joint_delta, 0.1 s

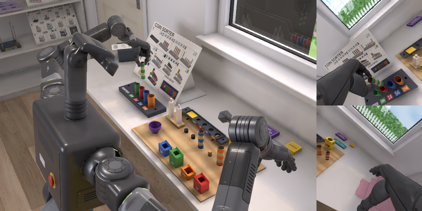R joints 94 85 -50 117 -94 90 -149, 418 -395 274, 0 0 -100, 100 0 0, 96, tips 15 -12 123, 21 106 124, 4 106 125, -13 107 122, -28 104 102. L joints 100 78 -71 95 82 -75 17, 523 458 219, 0 -1 -100, -100 0 0, 7, tips 15 -30 124, 16 -59 125, 6 -45 64, -10 -42 57, -22 -42 52. Torso joints 189. Base. Camera -201 -881 985, 43 72 -55, 85 -53 -3

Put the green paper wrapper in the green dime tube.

L471524503438525537414493t501488496i502512496m500500499r500500500l500500500 B500500500
